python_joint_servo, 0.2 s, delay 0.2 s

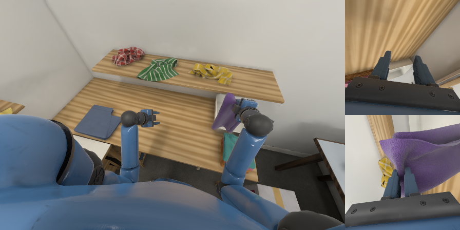R joints -1 10 142 -1 -92 -90, 551 -206 1169, 87 -1 -49, -49 0 -87, 14. L joints 12 -7 139 24 -96 -83, 460 212 1016, 60 -29 -74, 80 26 55, 50. Torso joints 701. Base. Camera 96 27 1616, 56 13 -82, 24 -97 1
right.servo_j([-0.015, 0.173, 2.483, -0.017, -1.605, -1.563])
right.gripper.move(0.014)
left.servo_j([0.218, -0.125, 2.418, 0.424, -1.669, -1.441])
left.gripper.move(0.050)
torso.move(0.701)
base.move(0.000, 0.000, 0.000)

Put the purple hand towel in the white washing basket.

right.servo_j([-0.034, 0.173, 2.491, -0.034, -1.611, -1.561])
right.gripper.move(0.010)
left.servo_j([0.238, -0.128, 2.419, 0.439, -1.671, -1.453])
base.move(0.031, -0.088, -0.001)
